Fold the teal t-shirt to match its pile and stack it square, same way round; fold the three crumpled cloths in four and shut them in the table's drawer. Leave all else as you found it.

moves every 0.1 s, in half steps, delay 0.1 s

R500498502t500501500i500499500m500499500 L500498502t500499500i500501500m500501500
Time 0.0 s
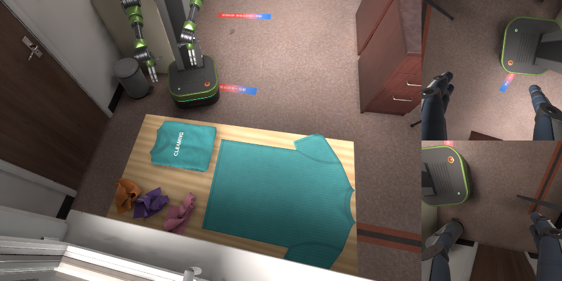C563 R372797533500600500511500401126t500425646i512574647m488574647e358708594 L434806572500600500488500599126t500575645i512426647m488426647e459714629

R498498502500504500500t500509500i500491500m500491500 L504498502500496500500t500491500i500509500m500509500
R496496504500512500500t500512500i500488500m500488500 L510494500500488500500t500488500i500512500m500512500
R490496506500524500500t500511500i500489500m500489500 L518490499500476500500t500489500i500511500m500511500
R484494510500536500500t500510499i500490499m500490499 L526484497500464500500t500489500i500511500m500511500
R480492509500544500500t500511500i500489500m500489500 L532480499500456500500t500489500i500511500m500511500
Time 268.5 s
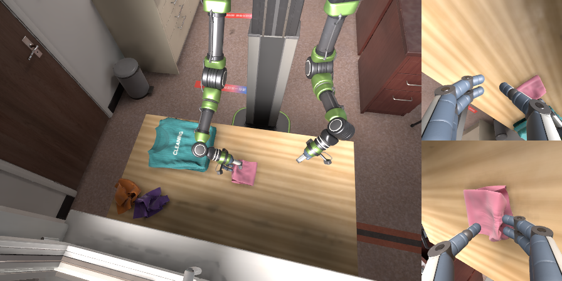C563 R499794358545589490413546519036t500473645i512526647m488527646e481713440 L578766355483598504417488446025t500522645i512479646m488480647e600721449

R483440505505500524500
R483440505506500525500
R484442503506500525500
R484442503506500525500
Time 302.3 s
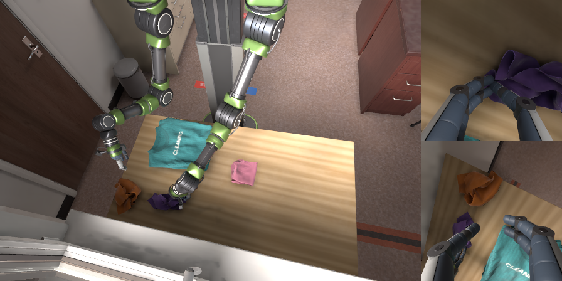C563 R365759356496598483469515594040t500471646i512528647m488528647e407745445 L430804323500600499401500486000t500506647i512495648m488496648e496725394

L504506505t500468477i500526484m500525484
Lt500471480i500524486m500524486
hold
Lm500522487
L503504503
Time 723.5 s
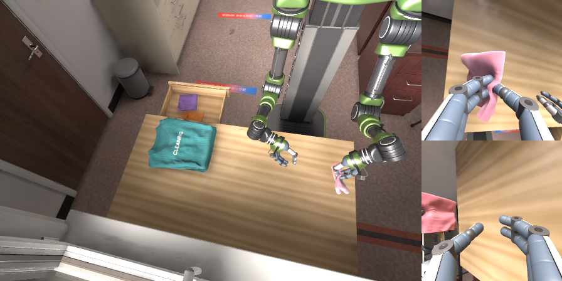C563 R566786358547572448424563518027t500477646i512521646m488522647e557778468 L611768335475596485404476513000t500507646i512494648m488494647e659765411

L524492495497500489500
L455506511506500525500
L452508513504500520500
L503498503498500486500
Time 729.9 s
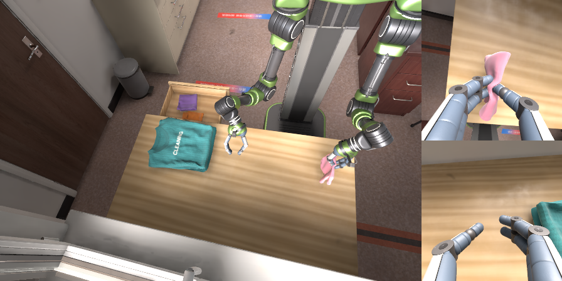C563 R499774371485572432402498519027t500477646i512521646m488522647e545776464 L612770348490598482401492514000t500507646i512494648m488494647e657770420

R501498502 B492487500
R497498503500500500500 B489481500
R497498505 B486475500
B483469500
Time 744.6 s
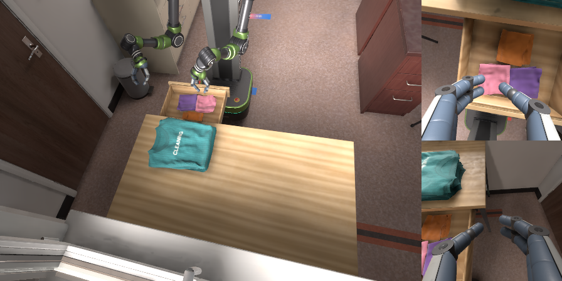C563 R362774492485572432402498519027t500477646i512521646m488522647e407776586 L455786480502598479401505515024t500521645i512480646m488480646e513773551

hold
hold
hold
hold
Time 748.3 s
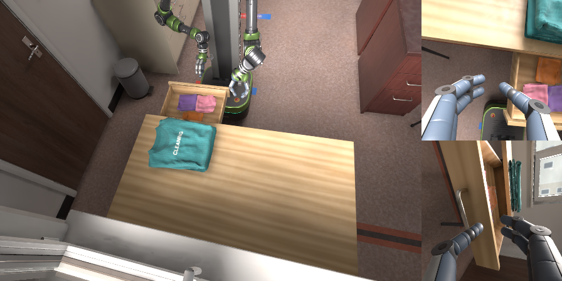C563 R446811533479531407489405471029t500476646i512523646m488523647e387767631 L509774458492594467402498518024t500521645i512480646m488480646e532772543

R510562518496498507500 L506498500
R508536512499498504500 L504498501
R504518507
hold
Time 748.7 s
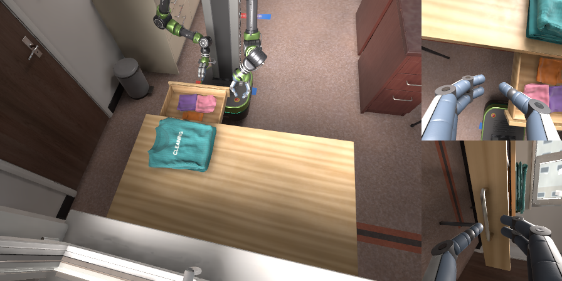C563 R448823536479527406494404474029t500476646i512523646m488523647e386768624 L511774457492594467402498518024t500521645i512480646m488480646e533772543

hold
hold
R499500498
R498502494
R497506489
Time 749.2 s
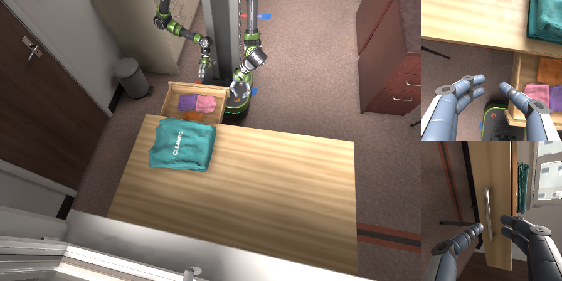C563 R448823536480528406494404473029t500476646i512523646m488523647e386768624 L511774457492594467402498518024t500521645i512480646m488480646e533772543

R495508485
R495510483
R494510481
R494510481
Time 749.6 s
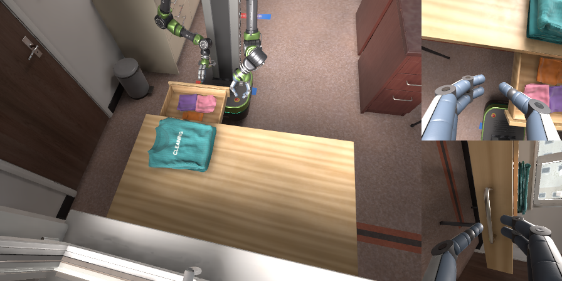C563 R448825534480528406494404473029t500476646i512523646m488523647e388769626 L511774457492594467402498518024t500521645i512480646m488480646e533772543

R496508480
R494508481
R496506480
R494504479
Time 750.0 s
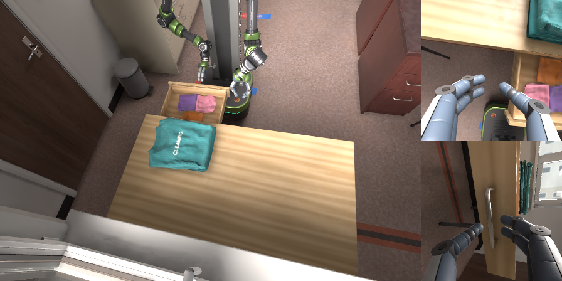C563 R447826530480528406494404473029t500476646i512523646m488523647e392769628 L511774457492594467402498518024t500521645i512480646m488480646e533772543

R496504478
R494502479
R496502478
R494500479
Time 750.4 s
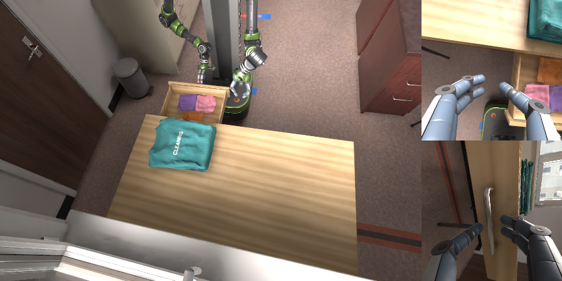C563 R446827527479528406494404473029t500476646i512523646m488523647e395770630 L511774457492594467402498518024t500521645i512480646m488480646e533772543

R496500480
R495500483
R498500486
hold
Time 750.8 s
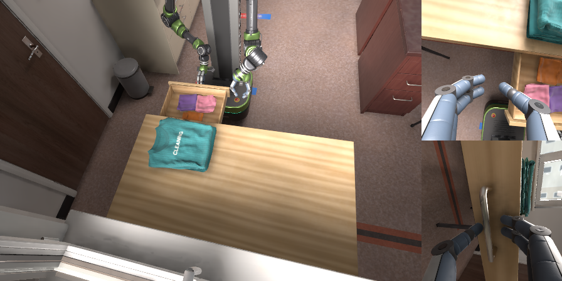C563 R445828523480528406494404473029t500476646i512523646m488523647e398771631 L511774457492594467402498518024t500521645i512480646m488480646e533772543

hold
hold
R498498492m500501500
R498498486
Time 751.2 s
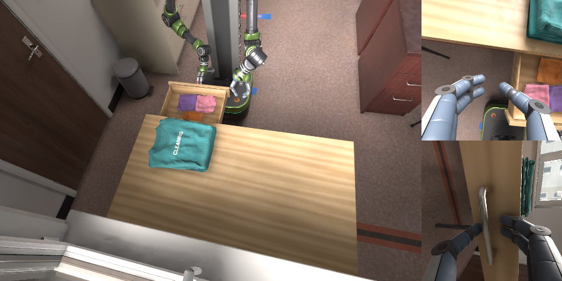C563 R445828522479527406494404473029t500476646i512523646m488522646e399771631 L511774457492594467402498518024t500521645i512480646m488480646e533772543

R495500476
R494502466i500502502m500503502
R492502459m500504502
R491502455i500503503
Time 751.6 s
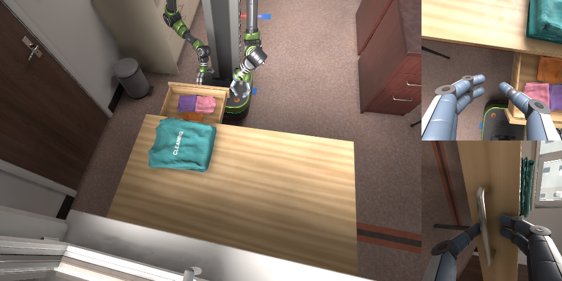C563 R444827519480527406495404474027t500476646i512521645m488520645e401772631 L511774458492594467402498518024t500521645i512480646m488480646e533772543

R491502455i500503502m500505502
R491502455i500504502
R491500455i500504502m500506502
R491500455
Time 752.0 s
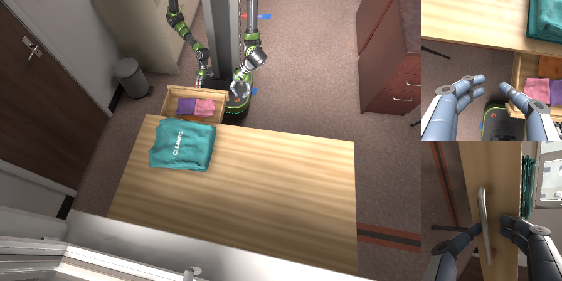C563 R443827513480527406495404474028t500476646i512521646m488521646e406773630 L511774458492594467402498518024t500521645i512480646m488480646e533772543

R491500455i500504503
R491500455i500505503m500507503
R491500455
R490500453i500505502
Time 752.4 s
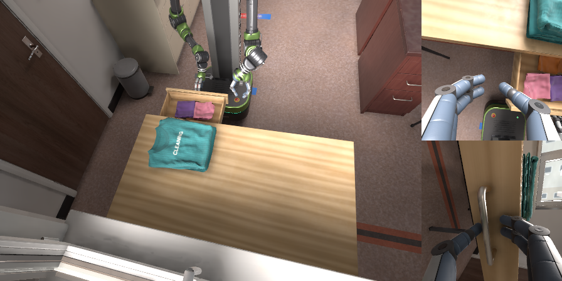C563 R441828507480527406494404473028t500476646i512522647m488522646e410775628 L511774458492594467402498518024t500521645i512480646m488480646e533772543

R491500455m500507502
R491498455
R491498455i500505502
R492498452m500507502
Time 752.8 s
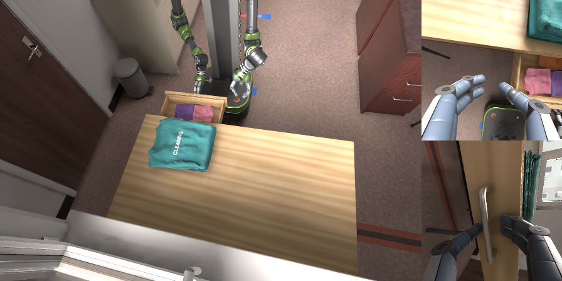C563 R440828501480527406495404473029t500476646i512522647m488522647e414776625 L511774458492594467402498518024t500521645i512480646m488480646e533772543

R492498452i500506502
R491498455
R491498455m500508502
R491498455
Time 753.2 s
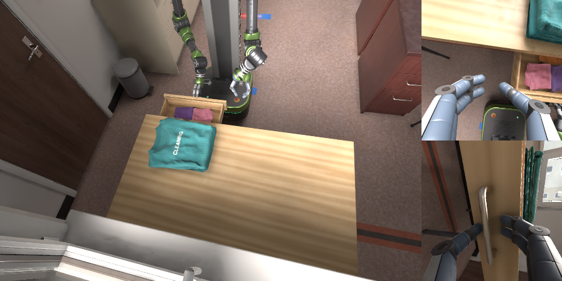C563 R439828495480527406494404473029t500476646i512522647m488522647e417777621 L511774457492594467402498518024t500521645i512480646m488480646e533772543

R490498453
R492498452i500506501m500508501
R492498454
R492496454
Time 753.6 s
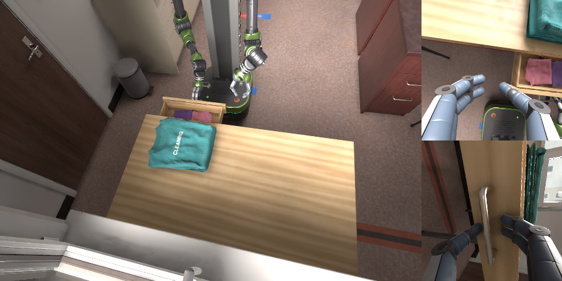C563 R437828489480527406494404473029t500476646i512523647m488523646e420778617 L511774457492594467402498518024t500521645i512480646m488480646e533772543

R492496454
R492496452
R492496452m500508502
R492496452
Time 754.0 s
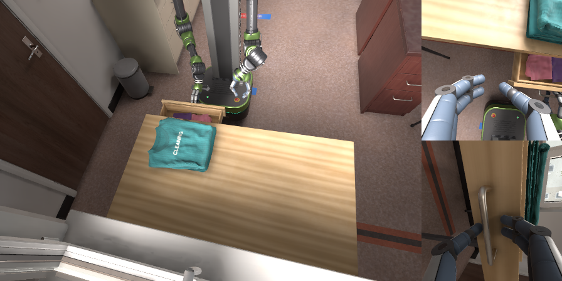C563 R436828483479527406494404473029t500476646i512523646m488523646e422779612 L511774457492594467402498518024t500521645i512480646m488480646e533772543

R492496452i500506503m500508503
R492496452
R492496454
R492496454
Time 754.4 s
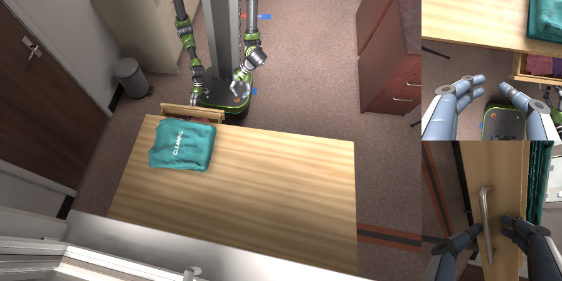C563 R435828477479527406494404473030t500476646i512523647m488523647e424779607 L511774457492594467402498518024t500521645i512480646m488480646e533772543

R492496454
R492496452
R492496452
R492496452i500505502
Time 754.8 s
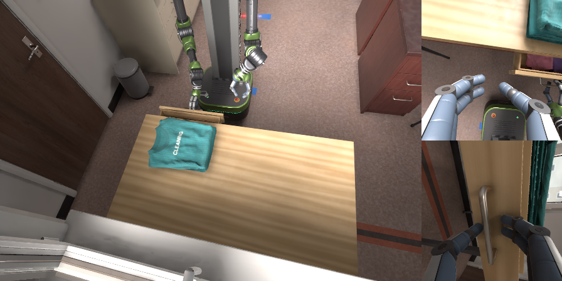C563 R433828471479527406494404473030t500476646i512523647m488523647e425779602 L511774457492594467402498518024t500521645i512480646m488480646e533772543

R492496454
R492496454
R492496454
R492496454i500505501
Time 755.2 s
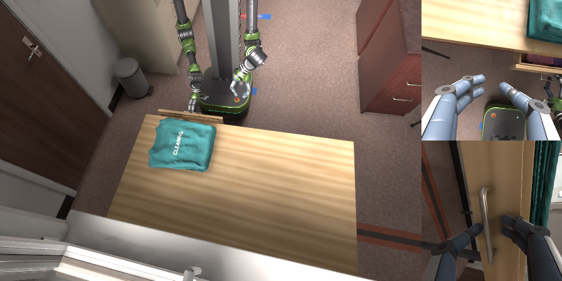C563 R432828465479527406494404473030t500476646i512523647m488523647e426779596 L511774457492594467402498518024t500521645i512480646m488480646e533772543

R494496458m500507501
R495496464
hold
hold
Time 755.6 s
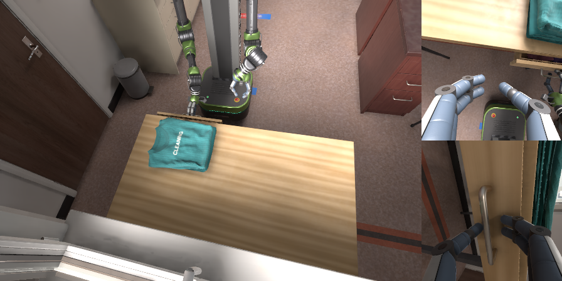C563 R431828460479527406494404473030t500476646i512523646m488523646e427779591 L511774457492594467402498518024t500521645i512480646m488480646e533772543

Ri500504502
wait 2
R500496487
R499496484
R499496482m500507502
R498496480
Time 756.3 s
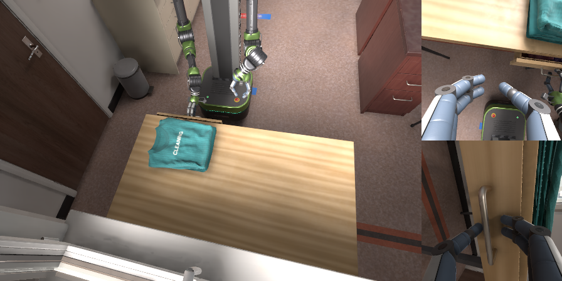C563 R431828459479527406494404473030t500476646i512523646m488523646e427778590 L511774457492594467402498518024t500521645i512480646m488480646e533772543

R498496480
R497496478
R497496478
R497496478
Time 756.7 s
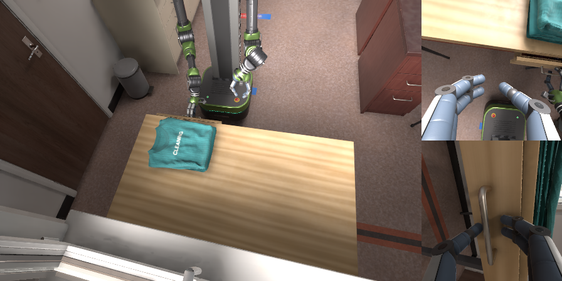C563 R430828457479527406494404473029t500476646i512523646m488523646e427778588 L511774457492594467402498518024t500521645i512480646m488480646e533772543

R498496480
R500496479m500507503
R500496479
R499496477
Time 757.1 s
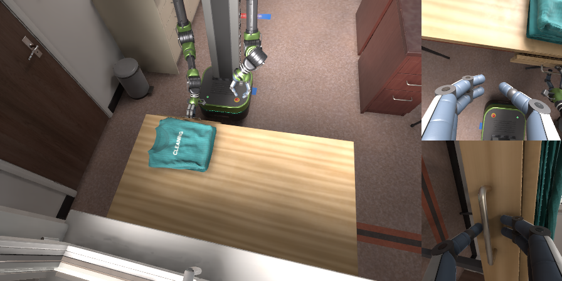C563 R430828456479527406494404473029t500476646i512523646m488523646e428778587 L511774457492594467402498518024t500521645i512480646m488480646e533772543

R499496477
R497496478m500507502
R497496478
R498496480
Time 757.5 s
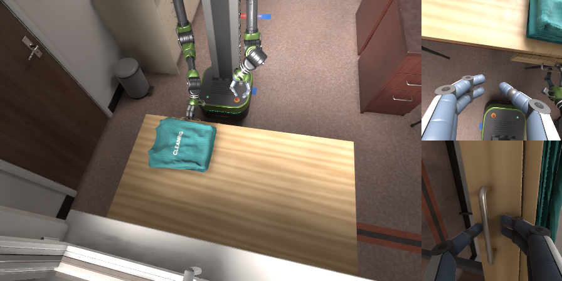C563 R430828454479527406494404473029t500476646i512523647m488523647e428777585 L511774457492594467402498518024t500521645i512480646m488480646e533772543

R500496479
R500494479
R499494477
R499494477
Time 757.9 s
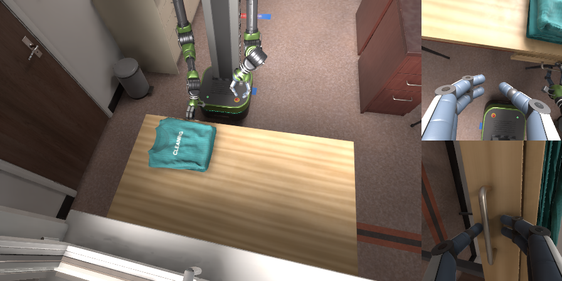C563 R429828452479527406494404473029t500476646i512523647m488523647e428777583 L511774457492594467402498518024t500521645i512480646m488480646e533772543

R499494477499498498500
R499496477
R499496477
R499496477
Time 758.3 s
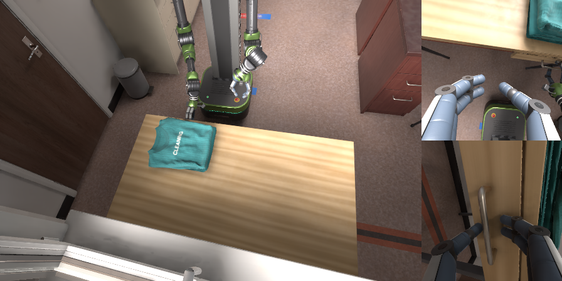C563 R429828450479527406494404473029t500476646i512522647m488523647e428777581 L511774457492594467402498518024t500521645i512480646m488480646e533772543

R500494479
R500494479i500506502
R500494479
R499494477i500506501m500508501
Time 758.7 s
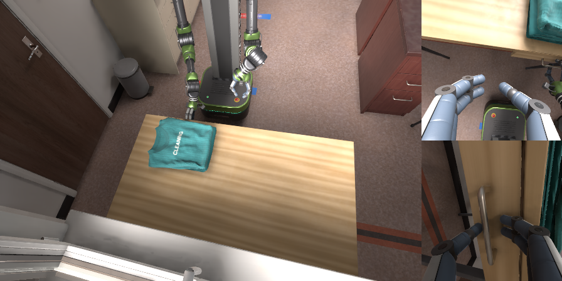C563 R428828448480527406493404474029t500476646i512522647m488523647e428776579 L511774457492594467402498518024t500521645i512480646m488480646e533772543

R499494477
R499494477
R499494477
R499496477m500509503
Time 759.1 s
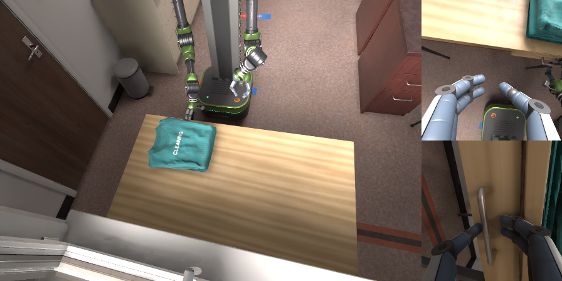C563 R428828446480527406493404474029t500476646i512522646m488522646e428776577 L511774457492594467402498518024t500521645i512480646m488480646e533772543

R499496475i500508503
R502500499m500510504
Rm500511504
R502498499i500509504
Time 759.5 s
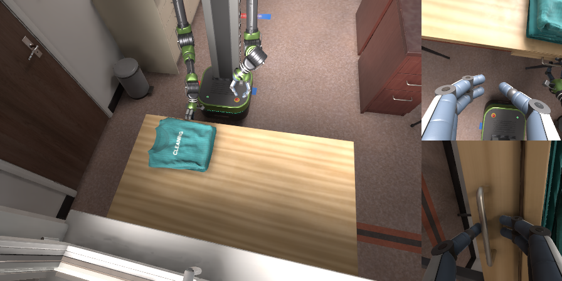C563 R428828446480527406494404474028t500476646i512521645m488522645e428776577 L511774458492594467402498518024t500521645i512480646m488480646e533772543

Ri500507502
Ri500506502
Rm500507502
R502492493i500505501
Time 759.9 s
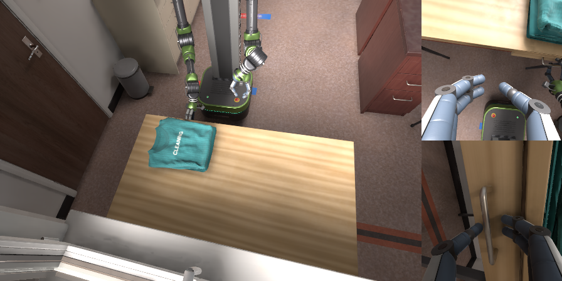C563 R428828447480527406494404473031t500476646i512524647m488525647e428776578 L511774457492594467402498518024t500521645i512480646m488480646e533772543

R504490499
R506488507m500506502
R508488519
R509490531502500501500i500502501
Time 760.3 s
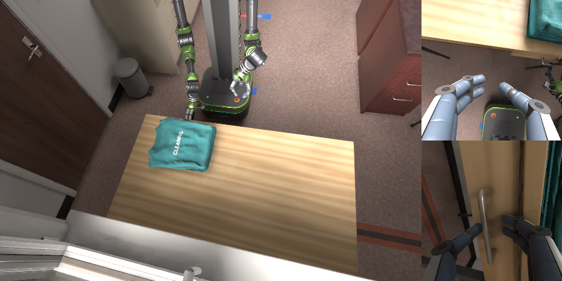C563 R429827447480527406494404474033t500476646i512527648m488527648e428776579 L511774457492594467402498518024t500521645i512480646m488480646e533772543

R510492539i500497499m500499499
R510488539i500495499m500495498
R510488539m500494498
R509486537i500497499
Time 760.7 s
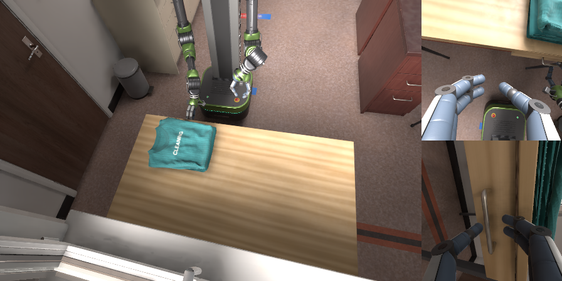C563 R430826453480528406494404472032t500476646i512525647m488526648e428777584 L511774457492594467402498518024t500521645i512480646m488480646e533772543

R509484537
R508480535
R508480535
R508478533
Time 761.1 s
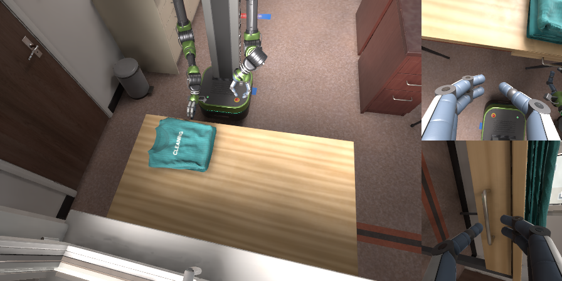C563 R432823459480528406494404472030t500476646i512523647m488524647e427778590 L511774457492594467402498518024t500521645i512480646m488480646e533772543

R506482527
R504486520
R502492512
hold
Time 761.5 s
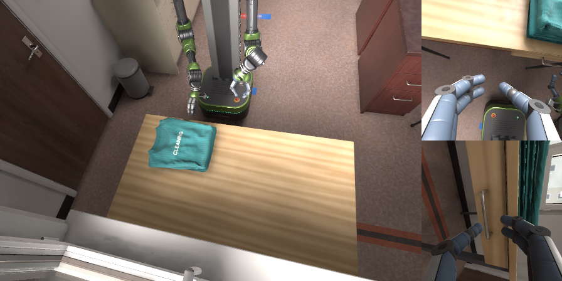C563 R433820463480528406494404472030t500476646i512523647m488524647e427779594 L511774457492594467402498518024t500521645i512480646m488480646e533772543

hold
R501498502
hold
Rt500498500i500501500m500501500 Lt500502500i500498500m500498500
R497492509499500498500t500490500i500510500m500509500 L502500506t500511500i500489500m500489500
R494484521500502494500t500482500i500518500m500517500 L503500510498500501500t500519500i500481500m500481500
R487470539502504487500t500476500i500524500m500524500 L507502517496500501500t500525500i500475500m500475500
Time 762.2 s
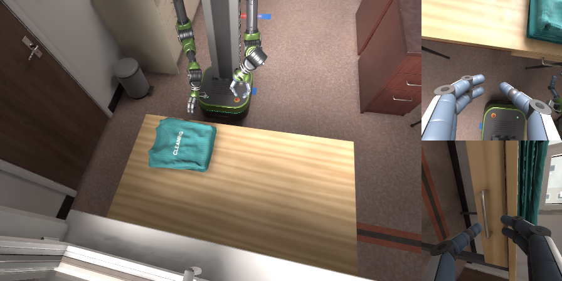C563 R433820463480528406494404472035t500473646i512525647m488526647e427779595 L511774457492594467402498518030t500524645i512477646m488477646e533772543

R479458556505506482500t500474500i500527500m500527500 L511504524494500500500t500526500i500473500m500473500
R473448564506508477500 L512506528492500500500t500521500i500479500m500479500
R471446569506508477500m500511499 L513508529492500500500
R465446565504508478500 L512508528492500500500
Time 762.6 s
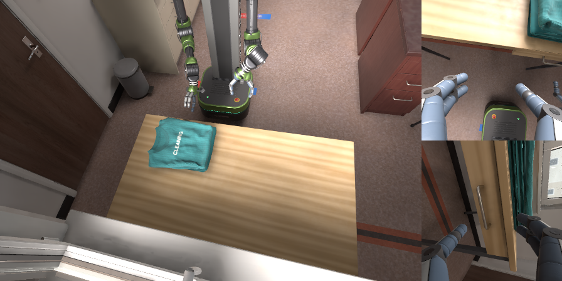C563 R430814471480532408485406470092t500445646i512554647m488554648e425779603 L512775460492593464402499518089t500554646i512448647m488448647e533773547

R457450559504508478500 L513506523494500502500
R450454549503510476500 L510506520494500502500m500499500
R446458541505512474500 L509504516i500499500
R442460536506516471500 L507504517496500501500
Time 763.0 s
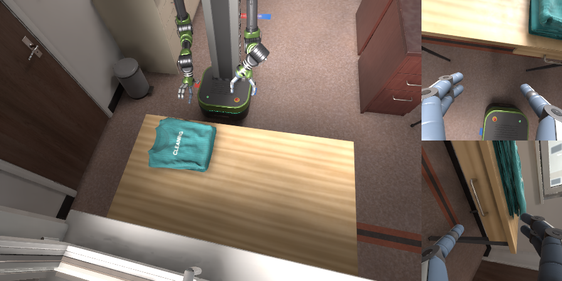C563 R424806481480537409471410469099t500442646i512558647m488558647e425779612 L515776464491591460402498518099t500559646i512443647m488443647e534775553

R438460535505516469500 L507502515
R433460535505518469500 L507504515496500501500
R429458536505516467500 L507504515
R425456535505518469500 L508504514496500499500
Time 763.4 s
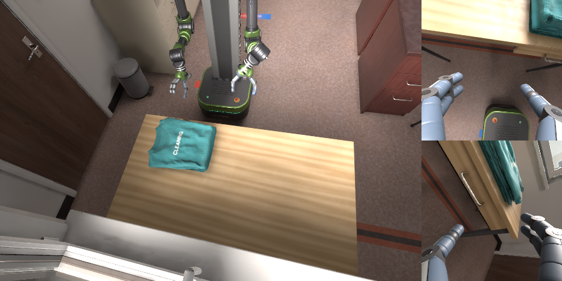C563 R414800487479544413453417469099t500442646i512558647m488558647e426779614 L516777466491591459402498518100t500559646i512442647m488442647e534776557

R425456535505516469500 L508502514496500499500
R425458535505516469500 L508504514
R425458535505516469500 L507504515496500501500
R425456535505518469500 L507502515496500501500
